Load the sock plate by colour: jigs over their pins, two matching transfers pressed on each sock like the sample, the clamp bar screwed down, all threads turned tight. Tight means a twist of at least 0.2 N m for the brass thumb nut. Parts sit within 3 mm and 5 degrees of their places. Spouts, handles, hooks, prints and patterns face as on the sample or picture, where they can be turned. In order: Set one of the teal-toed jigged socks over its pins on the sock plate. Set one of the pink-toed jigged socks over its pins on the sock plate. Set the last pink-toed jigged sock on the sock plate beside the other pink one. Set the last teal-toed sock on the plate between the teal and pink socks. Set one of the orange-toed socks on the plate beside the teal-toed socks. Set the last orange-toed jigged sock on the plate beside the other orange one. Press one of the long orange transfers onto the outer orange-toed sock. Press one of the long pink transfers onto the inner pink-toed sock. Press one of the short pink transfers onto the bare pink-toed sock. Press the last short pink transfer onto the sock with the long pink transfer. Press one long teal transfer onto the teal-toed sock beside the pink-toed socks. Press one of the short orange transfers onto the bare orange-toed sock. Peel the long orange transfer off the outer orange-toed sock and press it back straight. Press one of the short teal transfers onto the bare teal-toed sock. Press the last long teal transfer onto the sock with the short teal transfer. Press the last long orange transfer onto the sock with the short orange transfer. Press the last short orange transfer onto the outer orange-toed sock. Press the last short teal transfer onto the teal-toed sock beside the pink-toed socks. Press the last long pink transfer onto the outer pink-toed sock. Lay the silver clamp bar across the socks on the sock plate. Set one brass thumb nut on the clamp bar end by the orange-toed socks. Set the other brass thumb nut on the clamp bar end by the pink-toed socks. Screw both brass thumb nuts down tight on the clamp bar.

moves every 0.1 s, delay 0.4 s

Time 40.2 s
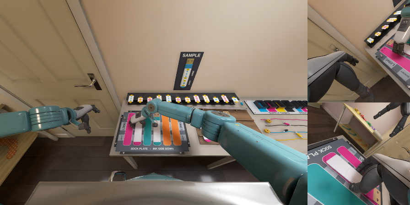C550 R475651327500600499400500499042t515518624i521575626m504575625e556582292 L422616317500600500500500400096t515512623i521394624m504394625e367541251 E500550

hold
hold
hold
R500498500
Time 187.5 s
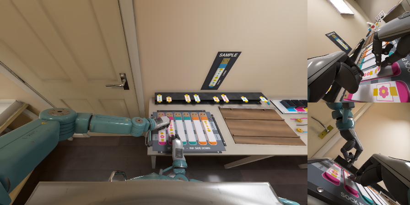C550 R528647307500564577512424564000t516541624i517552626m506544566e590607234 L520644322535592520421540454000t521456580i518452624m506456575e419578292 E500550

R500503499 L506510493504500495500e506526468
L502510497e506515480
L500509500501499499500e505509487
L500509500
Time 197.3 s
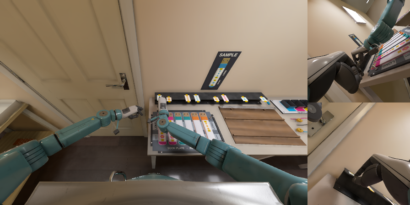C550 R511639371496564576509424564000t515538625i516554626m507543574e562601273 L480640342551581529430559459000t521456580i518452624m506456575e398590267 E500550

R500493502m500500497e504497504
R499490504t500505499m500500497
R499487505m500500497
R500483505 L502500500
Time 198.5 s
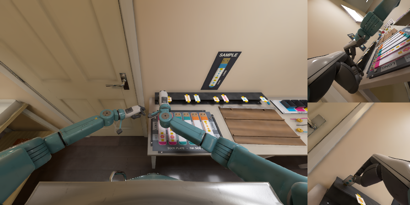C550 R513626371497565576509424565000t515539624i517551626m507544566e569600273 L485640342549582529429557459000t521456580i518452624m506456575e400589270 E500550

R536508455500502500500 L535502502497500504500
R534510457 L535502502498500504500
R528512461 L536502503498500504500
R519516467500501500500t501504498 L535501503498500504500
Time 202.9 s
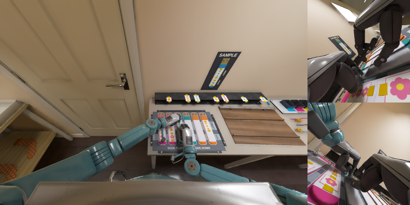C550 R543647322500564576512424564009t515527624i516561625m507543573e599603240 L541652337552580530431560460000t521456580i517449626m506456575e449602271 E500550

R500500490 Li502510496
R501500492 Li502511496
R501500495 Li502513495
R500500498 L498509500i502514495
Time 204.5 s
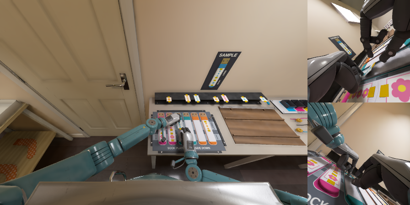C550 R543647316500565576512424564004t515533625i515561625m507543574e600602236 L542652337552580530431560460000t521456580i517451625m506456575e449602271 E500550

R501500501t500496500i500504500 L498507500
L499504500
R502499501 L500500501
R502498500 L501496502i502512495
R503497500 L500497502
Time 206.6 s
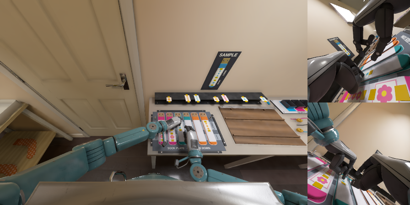C550 R547643316500565576512424564010t515529625i516564625m507544574e605599235 L542651330551581530430559459000t521457580i518455624m506456575e442601273 E500550

R503497500e503497503 L499503483i499498501
R503498500e503497503 L499507488
R503498500 L499507495
R502498500
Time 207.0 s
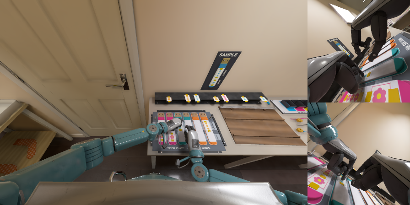C550 R548642316500565576512424564010t515529625i516564625m507544574e605599235 L542650327551581529430559459000t521456580i518454624m506456575e439600274 E500550

R503498500 L500500500
R503498500 L499494500
R502498502 L494488500
R498498509 L480486500
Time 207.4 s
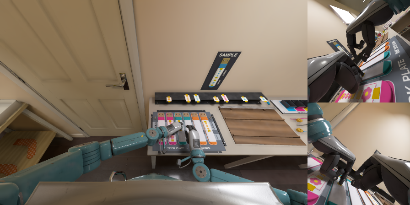C550 R549641316500565576512424564010t515529625i516564625m507544574e607598236 L542652322551581530430559459000t521456580i517451625m506456575e438602271 E500550

R493498519 L464487499
R485499533 L452489499
R479500544 L446489498
R476501550 L443490498e449487488
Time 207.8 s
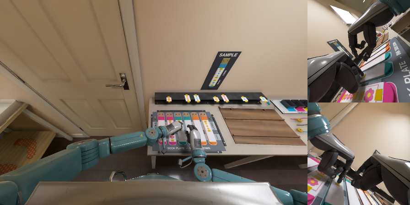C550 R550640316500565576512424564010t515529625i516564625m507544574e607597236 L540649321551581529430559459000t521456580i517452625m506456575e435600274 E500550

R476501552500500500500 L444491498e452487483
R475500552 L450492498
R476500551e466503536 L458493498
R478500548e467500535 L473495499
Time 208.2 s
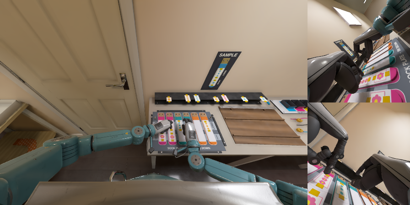C550 R545640329500564576512424564010t515529625i516564625m507544574e601601242 L522644321551581530430559459000t521456580i517452625m506456575e417596274 E500550

R480500542e470498531 L487498500
R487501528 L496500501
R493500515
hold
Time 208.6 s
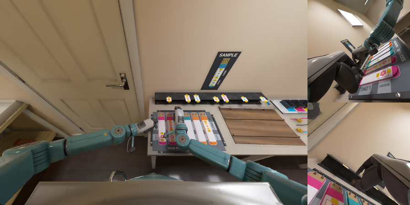C550 R535640351500564577512424564010t515529625i516564625m507544574e587604257 L501641320551581529430559459000t521456580i517452625m506456575e399591267 E500550

hold
hold
hold
hold
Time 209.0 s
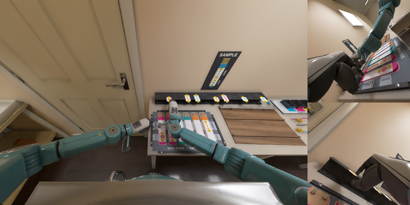C550 R528640363500564576512424564010t515529625i516564625m507544574e578603266 L497640320551581529430559459000t521456580i517452625m506456575e397590265 E500550

hold
hold
R500500499
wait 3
R500500504
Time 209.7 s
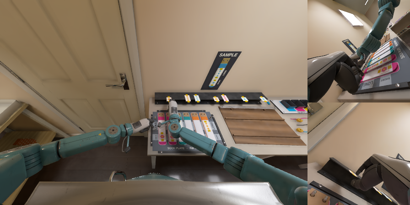C550 R528640364500564576512424564010t515529625i516564625m507544574e577603266 L497640320551581529430559459000t521456580i517452625m506456575e397590265 E500550

R499500507
R499500512
R499500514t500504500i500497500
R500499513t500506500i500495500
R500499510t500506500i500495500
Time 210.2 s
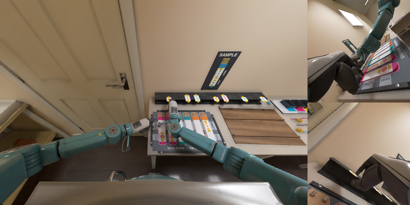C550 R528640365500564576512424564010t515529625i516564625m507544574e577603267 L497640320551581529430559459000t521456580i517452625m506456575e397590265 E500550

R500499505t500505500i501495500
R500498502t500505500i501495500
R500498500t500505500i501495500
R500498500t499505500i500495500m500500501
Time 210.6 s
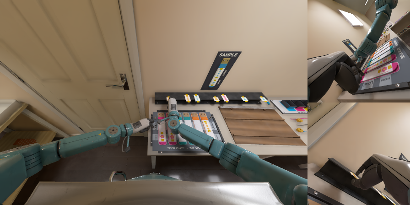C550 R528640370500564576512424564003t515534625i516560626m507544574e574602270 L497640320551581529430559459000t521456580i517452625m506456575e397590265 E500550

Rt499505500i500495500
Rt500504499i500496499m499500500
Rt501506498i501494498m500500497
hold
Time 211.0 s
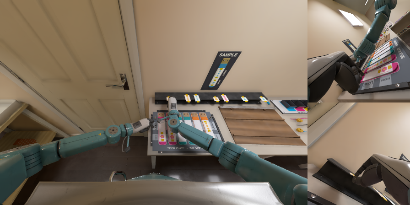C550 R528639371500564576512424564000t515539625i517555626m507543574e574601270 L497640320551581529430559459000t521456580i517452625m506456575e397590265 E500550

Rt500506498i501493498m500500497
R500499500m500500497
R500498501m500500497
R500495502m500500497
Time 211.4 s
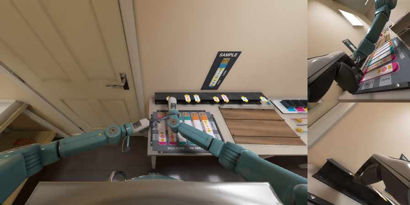C550 R528639371500564576512424564000t515542624i516553626m506544573e574601270 L497640320551581529430559459000t521456580i517452625m506456575e397590265 E500550

R500492503
R500489504m500501498
R500487505
R500484505
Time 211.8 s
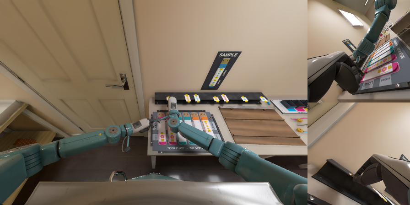C550 R528638371500564576512424564000t515542624i516553626m506544569e574601270 L497640320551581529430559459000t521456580i517452625m506456575e397590265 E500550

R500480504
R500479496
R500482485e513500494
R499491469e516504485
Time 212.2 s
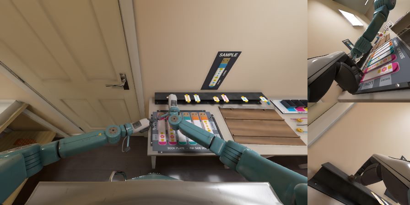C550 R528633373500564576512424564000t515542624i516553626m506545567e576600271 L497640320551581529430559459000t521456580i517452625m506456575e397590265 E500550

R498500455501500500500e516508476
R497507446
R497509444
R497509443
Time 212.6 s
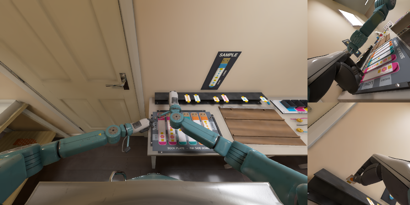C550 R528626367500565576512424564000t515542624i516553626m506545567e581601268 L497640320551581529430559459000t521456580i517452625m506456575e397590265 E500550

R497509443
R497509444e509505470
R497509446e508503472
R498507457e505502477
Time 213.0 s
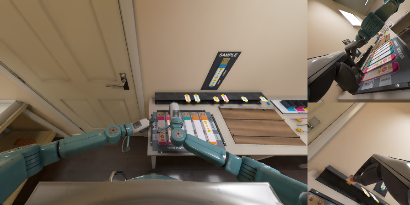C550 R527628347499564577512424564000t515542624i516553626m506545567e586604258 L497640320551581529430559459000t521456580i517452625m506456575e397590265 E500550

R499505471
R499503485
hold
hold
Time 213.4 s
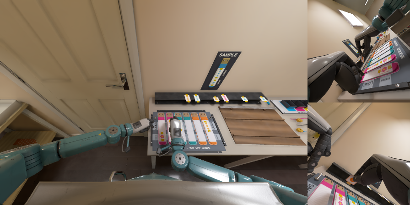C550 R526632322499564577512424564000t515542624i516553626m506545567e590607242 L497640320551581529430559459000t521456580i517452625m506456575e397590265 E500550

hold
hold
R500500500 B500499500
B500492500
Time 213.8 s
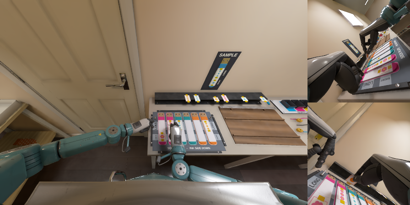C550 R525633318500564577512424564000t515542624i516553626m506545567e590607240 L497640320551581529430559459000t521456580i517452625m506456575e397590265 E500550

B500479500
B500464500
B500453500
B500445500
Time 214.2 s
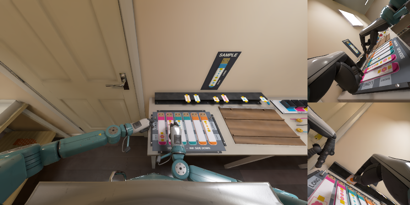C550 R526633318500564577512424563000t515542624i516553626m506545567e591607240 L498640320551581529430559459000t521456580i517452625m506456575e398590265 E500550

B500442500
B500443500
B500448500
B500457500
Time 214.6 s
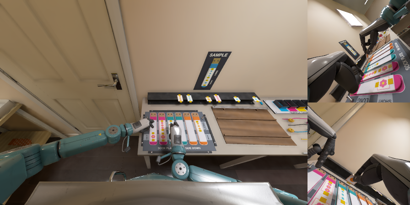C550 R525633318500564577512424563000t515542624i516553626m506545567e587607240 L497640320551581529430559459000t521456580i517452625m506456575e394590265 E500550

B500469501
B500484501
hold
hold
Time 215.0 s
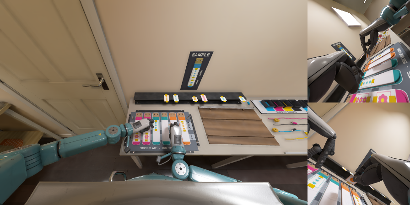C550 R525633318500564577512424564000t515542624i516553626m506545567e587607240 L497640320551581529430559459000t521456580i517452625m506456575e393590265 E500550

hold
hold
hold
hold
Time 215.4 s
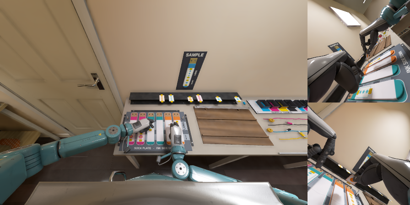C550 R525633318500564577512424564000t515542624i516553626m506545567e590607240 L497640320551581529430559459000t521456580i517452625m506456575e397590265 E500550

hold
R500504493 L507500501499500501500
R501510486 L515501502498500504500
R501517482 L524503504496500507500
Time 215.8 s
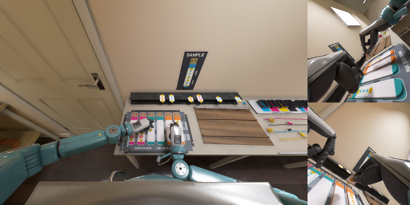C550 R525633318500564577512424563000t515542624i516553626m506545567e590607240 L497640320551581529430559459000t521456580i517452625m506456575e396590265 E500550

R500522482 L529504506495500509500
R500523485 L533505506494500510500
R500520489 L532505505494500511500
R500515492 L525504504495501509500
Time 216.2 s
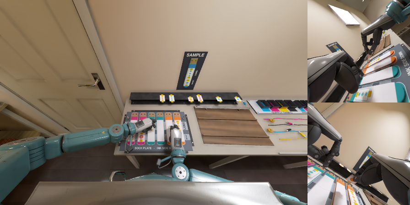C550 R526635314500564577512424563000t515542624i516553626m506545567e590607238 L501640321548583528428555458000t521456580i517452625m506456575e398588270 E500550

R500511494 L517502503497501506500e526482521
R500506496 L508501502
R500502498 L503500501
hold
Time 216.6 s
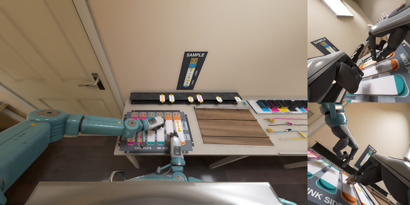C550 R525645308500564577512424563000t515542624i516553626m506545567e588608234 L515643323535592520421540454000t521456580i517452625m506456575e415575293 E500550

hold
hold
hold
hold
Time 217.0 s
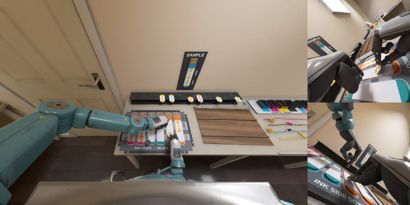C550 R526647307500564577512424563000t515542624i516553626m506545567e588608234 L517643323533593519420538454000t521456580i517452625m506456575e419573295 E500550

R499500501
hold
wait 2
L503501496501500498500
L506502492503500495500
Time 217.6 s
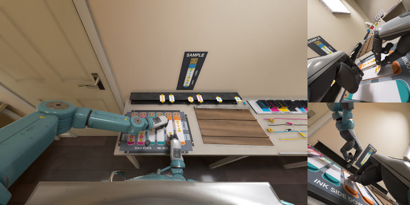C550 R526647307500564577512424563000t515542624i516553626m506545567e588608234 L517643323533593519420538454000t521456580i517452625m506456575e419573295 E500550

R500502500 L510505487505500491500
R500504499 L513506484507500488500
R500504499 L512508484507499488500
R500504498 L509509487506499490500
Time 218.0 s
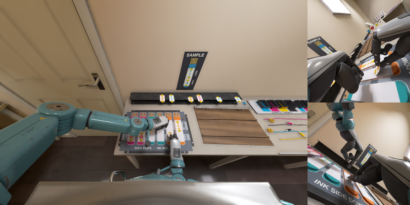C550 R525647307500564577512424563000t515542624i516553626m506545567e588608234 L519644322536591520421541455000t521456580i517452625m506456575e418576293 E500550

L505510493
Rt501505499 L502510497501500498500e504514485
L501509500e504509490
L500509499e504508489
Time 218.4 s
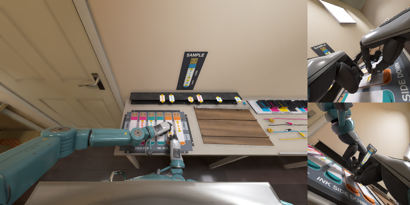C550 R525648307500564577512424563000t515542624i516553626m506545567e587609234 L524646317548583528428555458000t521456580i517452625m506456575e417590281 E500550

L499509499e504508488
Rt501504498i501495498 L498509499e503508488
Rt500501500i500498500 L497509499e502508489
R500499500t500499500i500501500 L497509499e502507490
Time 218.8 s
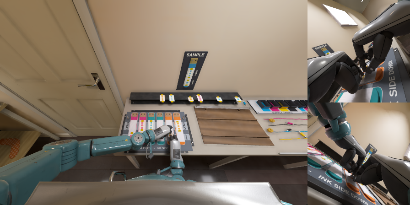C550 R525648307500564577512424564000t515542625i516553626m506545567e587609233 L525650315551581529430558459000t521456580i517452625m506456575e419599271 E500550

R500498500t500499500i500502500 L497509500e502505493
R500498500t500499500i499502500 L498508501500500501500e502503496
R500497500t500498500i499503500 L499508501
Rt500495499i499506500m500500501
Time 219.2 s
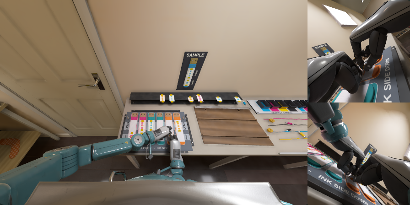C550 R526648307500564577512424563000t515540625i516553626m506545567e587609234 L524652315552580529430559460000t521456580i517449625m506456575e420602267 E500550

R500498498t501493499i499507500m500500502
R500498497i499505500
R500498496t501497499m500500502 Li501505499
R500498495t501499499i500501500m500500502
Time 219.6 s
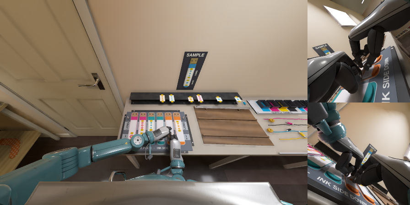C550 R526647307500564577512424563000t514537625i516555626m506545567e587609234 L524652315552580530431560460000t521456580i517448626m506456575e420602266 E500550

R499499494499500500500m500500502 Li501507498
R499499494t500502499m500500502 Li501507498
R499498493m500500502 Li501507498
R499498493t500503499m500500502 Li501508497
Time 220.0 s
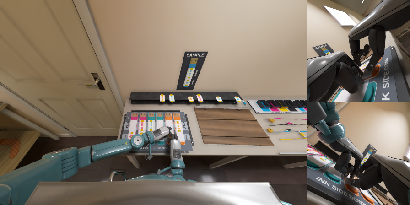C550 R526647306500564577512423563008t515529625i515561626m506545570e588608233 L524652315552580530431560460000t521456580i517449625m506456575e420602266 E500550

R500499492
R500500492t500502501m500500501e502499499
R500500491m500499501
R500499491
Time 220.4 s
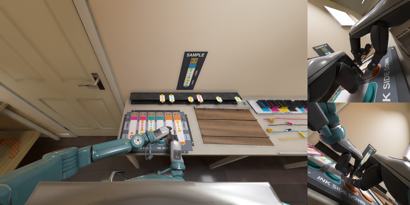C550 R526647305500564577512424564007t516531624i516561626m506545572e588608233 L524652315552580530431560460000t521456580i517450625m506456575e420602266 E500550

R500500493m500499501
Li502509497
hold
Li502510496
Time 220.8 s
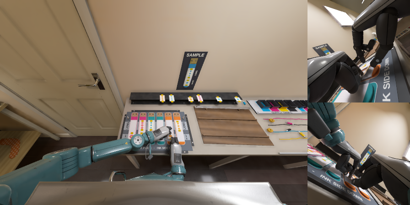C550 R526647301500564577512424564005t516533625i516561626m506544573e589608232 L524652315552580530431560460000t521456580i517450625m506456575e420602266 E500550

Li501511496
R500500500
hold
R505498501t499506500i500494500 L498507500i502511496
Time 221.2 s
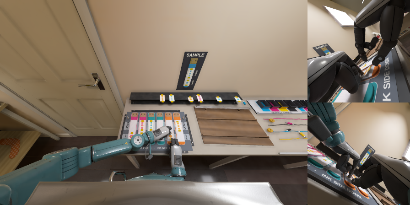C550 R526647299500564577512424564004t516533625i516561626m507543574e589608231 L524652315552580530431560460000t521456580i518450625m506456575e420602266 E500550

R514496502 L499505500
R527493502t500506500i501494500 L501501501
R538489502t500506499i501493499 L501497501i502510496
R537488502i501495499 L501496502
R526491502t500506498i501494498m500500497 L500498502i501507497
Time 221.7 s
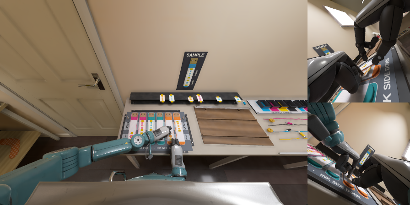C550 R527646299500564577512424564001t515536625i516559626m507543574e589608230 L524652315552580530431560460000t521456580i517452625m506456575e420602267 E500550

R513495501 L499502502
R505498500m500500497 L498506501i499496502
R501500500m500500497 L498506500i499495502
L499504500i499495502
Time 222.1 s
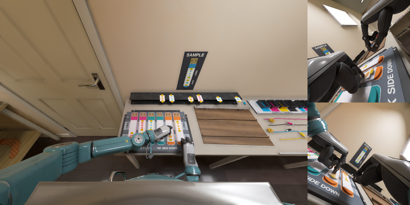C550 R541642300500565576512424564000t515541625i517553626m507543574e601601229 L525651316551581529430559460000t521456580i519459622m506456575e419600270 E500550

R500501501m500500498 L501500500i500498501
Rt500503499i500497499 L502496497i499497501
L502495493i499496501
Ri501497499 L501497488i499497501
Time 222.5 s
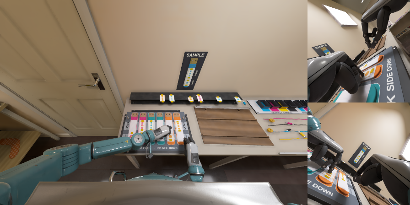C550 R543641300500564576512424564000t515541624i517553625m507544570e605599229 L524651316551581529430559460000t521456580i518456623m506456575e420601269 E500550

L500502488i500499500
L499507492e500504493
L499506496
L500501498i500498501
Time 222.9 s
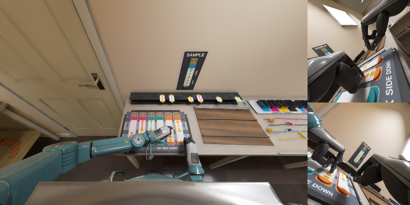C550 R543641300500564576512424564000t515541624i516553625m507544569e604599229 L525650314551581529430559459000t521456580i517453624m506456575e419599271 E500550

L501497497i499497501
L502494493i500499501
L501495490i500503499
L500500488
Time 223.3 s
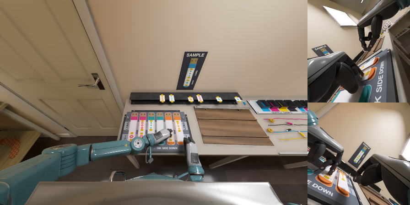C550 R543641300500564577512424564000t515541624i517553625m507544568e604599229 L524652311551581530430559459000t521456580i517451625m506456575e418600269 E500550

L498505490
L498508494
Ri500497499 L499506498
Rt500503499 L500502500
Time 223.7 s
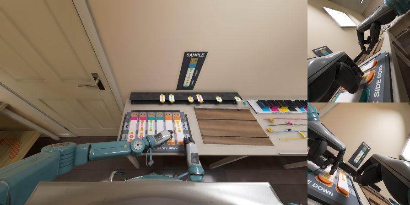C550 R543641300500564577512424564000t515541624i517553625m507544568e604599229 L525650307551581529430559459000t521456580i517451625m506456575e417599269 E500550

L501497502
L502490504499500501500
L504485511498502504500
L505484521496505508500
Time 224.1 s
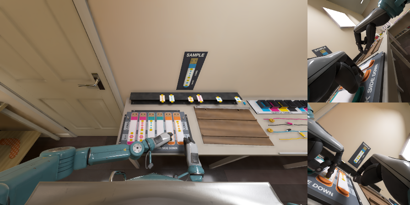C550 R543641300500564577512424564000t515541624i517553625m507544568e604599229 L524652305551581530430559460000t521456580i517451625m506456575e417601267 E500550

L507484530494508512500
L507486537493509515500
L507487536493509514500
Rt501502498i501498499 L505489531494507512500
